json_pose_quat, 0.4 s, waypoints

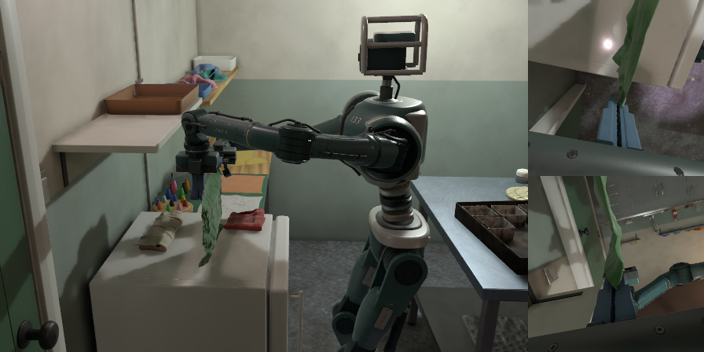R 555 15 275, 0 100 -10, -100 -1 -1, 2. L 562 253 266, 0 -1 -100, -100 1 0, 2. Base. Camera 291 1581 773, 7 -95 -32, -100 -7 0
{"right": {"position": [0.555, 0.015, 0.275], "rotation": [0.475, -0.526, 0.521, 0.475], "gripper": 0.002}, "left": {"position": [0.562, 0.253, 0.266], "rotation": [0.003, 0.705, -0.710, 0.002], "gripper": 0.002}, "base": [0.000, 0.000, 0.000]}

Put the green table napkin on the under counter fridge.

{"right": {"position": [0.559, 0.034, 0.254], "rotation": [0.475, -0.527, 0.522, 0.474], "gripper": 0.000}, "left": {"position": [0.566, 0.270, 0.244], "rotation": [0.002, 0.705, -0.709, 0.001]}}
